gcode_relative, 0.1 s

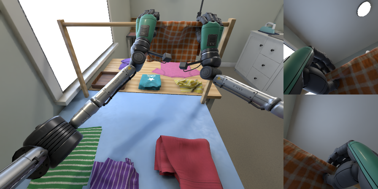R 769 -168 1201, 98 11 19, -19 -2 98, 16, tips 15 31 125, 21 62 125, 4 62 126, -12 62 122, -28 64 110. L 769 10 1203, 97 -23 -5, -5 2 -100, 20, tips 15 -28 125, 21 -65 125, 4 -61 125, -12 -64 121, -28 -63 109. Base. Head 6 29. Camera 158 9 1286, 79 9 -60, 10 -100 -2

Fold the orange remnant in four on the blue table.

T1 G91 G1 X0.0 Y0.0 Z0.0 A0.0 B0.0 C0.0 S0.7
T1 M100 (thumb) 0.0 1.5 0.2
T1 M100 (index) 0.0 -1.5 0.1
T1 M100 (middle) 0.0 -1.1 -0.6
T1 M100 (ring) 0.0 -2.5 0.2
T1 M100 (little) 0.0 -2.1 0.0
T2 G91 G1 X0.0 Y0.0 Z0.0 A0.0 B0.0 C0.0 S2.5
T2 M100 (thumb) 0.0 -1.8 -0.7
T2 M100 (index) 0.0 2.2 0.0
T2 M100 (middle) 0.0 1.6 0.1
T2 M100 (ring) 0.0 1.3 0.0
T2 M100 (little) -0.1 1.6 0.0
